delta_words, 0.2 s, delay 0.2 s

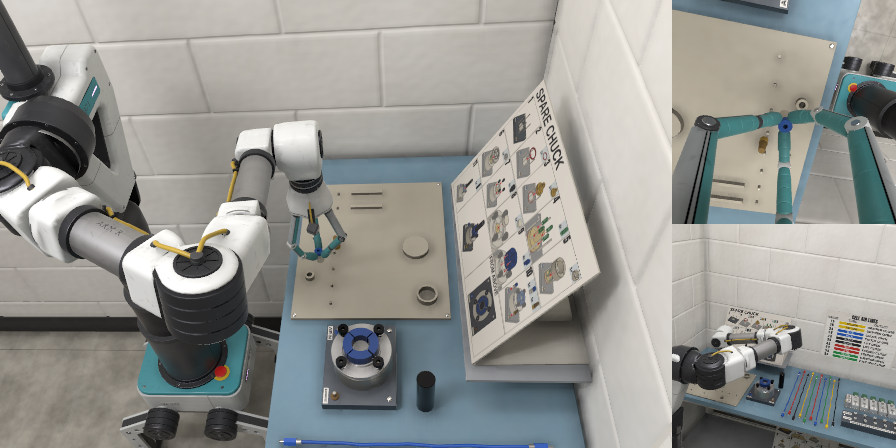R -126 991 767, 0 100 0, -92 0 39, 11, tips 0 -9 198, 10 6 199, -13 8 199. Base. Camera 1073, -7 76 64, 100 9 0

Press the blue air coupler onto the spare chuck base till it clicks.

R right 24 up 1 near 103 ccw 16 open 1t500516494i476489490m525485488 B500500500
